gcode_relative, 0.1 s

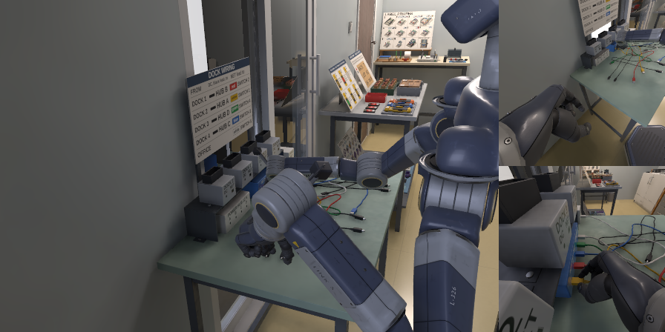R 693 -388 35, 59 -12 -80, -25 -97 -4, 0, tips 10 42 122, 15 64 126, 6 45 63, -10 43 56, -22 42 51. L 363 301 274, -15 -34 -93, -91 42 0, 14, tips 15 -26 124, 16 -68 126, 6 -43 74, -10 -41 66, -21 -39 59. Base. Camera 119 891 714, 41 -83 -38, -90 -42 -6

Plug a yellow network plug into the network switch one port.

T1 G91 G1 X-2.1 Y-1.9 Z-0.2
T1 M100 (thumb) -0.1 -1.3 1.1
T1 M100 (index) -0.3 1.3 1.5
